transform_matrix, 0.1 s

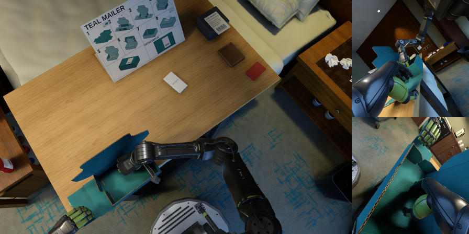R 475 -4 23, 16 -19 -97, 11 98 -17, 40, tips 15 19 124, 21 73 125, 4 75 125, -13 75 122, -28 77 109. L 401 258 36, 6 -65 -76, -6 76 -65, 40, tips 16 -19 124, 21 -74 125, 4 -74 125, -12 -73 122, -28 -75 109. Base. Camera 264 -67 1125, 25 -18 -95, -58 -81 1
right matrix: -0.981 0.108 0.159 0.475 0.077 0.979 -0.188 -0.004 -0.176 -0.172 -0.969 0.023; gripper: 0.040; thumb: 0.015 0.019 0.124; index: 0.021 0.073 0.125; middle: 0.004 0.075 0.125; ring: -0.013 0.075 0.122; little: -0.028 0.077 0.109
left matrix: -0.997 -0.057 0.057 0.401 -0.080 0.756 -0.649 0.258 -0.006 -0.652 -0.758 0.036; gripper: 0.040; thumb: 0.016 -0.019 0.124; index: 0.021 -0.074 0.125; middle: 0.004 -0.074 0.125; ring: -0.012 -0.073 0.122; little: -0.028 -0.075 0.109
base: 0.000 0.000 0.000

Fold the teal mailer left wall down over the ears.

right matrix: -0.983 0.107 0.151 0.473 0.074 0.974 -0.213 -0.006 -0.170 -0.198 -0.965 0.008; gripper: 0.053; index: 0.023 0.099 0.125
left matrix: -0.997 -0.055 0.059 0.413 -0.080 0.748 -0.659 0.254 -0.008 -0.662 -0.750 0.062; gripper: 0.014; thumb: 0.016 -0.042 0.118; index: 0.021 -0.063 0.123; middle: 0.004 -0.068 0.123; ring: -0.012 -0.069 0.122; little: -0.028 -0.071 0.109
